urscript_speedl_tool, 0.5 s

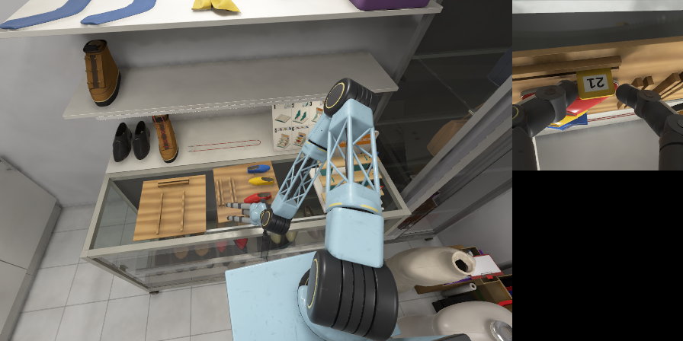R -8 1009 526, -29 76 59, -96 -20 -21, 40, tips 0 -33 175, 30 121 160, 0 30 178, -30 124 157. Base. Head -12 53. Camera 1960, 0 80 60, 100 0 0

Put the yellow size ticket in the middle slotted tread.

speedl(in_tool([0.000, 0.000, 0.000, 0.00, 0.00, 0.00]), a=5)
rq_move(220)
set_thumb([0.000, 0.015, -0.003])
set_index([0.000, -0.020, 0.018])
set_middle([0.000, -0.022, -0.006])
set_ring([0.000, -0.013, 0.011])
set_base([0.000, 0.000, 0.000])
set_head([0.00, 0.00])
